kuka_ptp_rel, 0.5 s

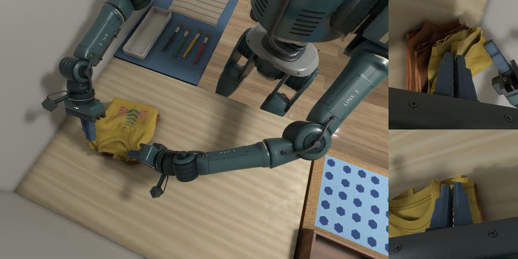R joints 71 36 -76 57 -90 48 -3, 690 -238 93, 49 36 -79, 34 -92 -21, 4. L joints 62 6 -72 48 -75 34 -144, 637 -98 79, 34 -79 -51, 20 -46 86, 3. Torso joints 399. Base. Camera 631 146 684, -29 -25 -93, -68 74 1

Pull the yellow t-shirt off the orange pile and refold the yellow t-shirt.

R: PTP_REL {A1 -2.31, A2 1.30, A3 4.79, A4 -1.13, A5 7.82, A6 0.60, A7 -4.23}
R: GRIP(0.0)
L: GRIP(0.0)
